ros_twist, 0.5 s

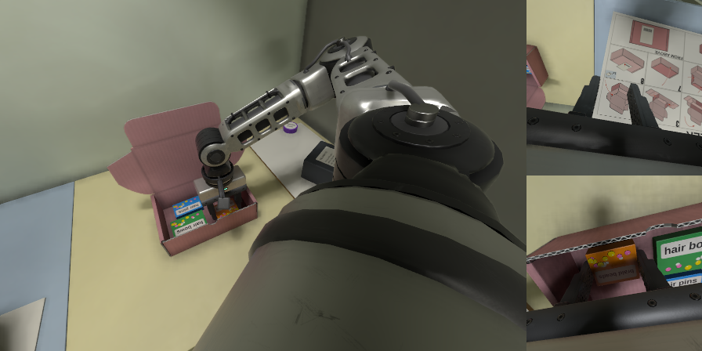R 337 -315 30, 0 0 -100, 52 85 0, 58. L 407 162 262, 28 -20 -94, 57 82 0, 40. Base. Head -60 45. Camera 81 -70 504, 35 -61 -71, -87 -50 0

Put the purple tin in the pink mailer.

right_twist: {linear: {x: -0.001, y: 0.000, z: -0.021}, angular: {x: 0.00, y: 0.01, z: 0.00}}
right_gripper: {position: 0.073}
left_twist: {linear: {x: 0.000, y: 0.000, z: 0.000}, angular: {x: 0.00, y: 0.00, z: 0.00}}
left_gripper: {position: 0.040}
cmd_vel: {linear: {x: 0.000, y: 0.000}, angular: {z: 0.000}}
head: {pan: 0.00, tilt: 0.00}
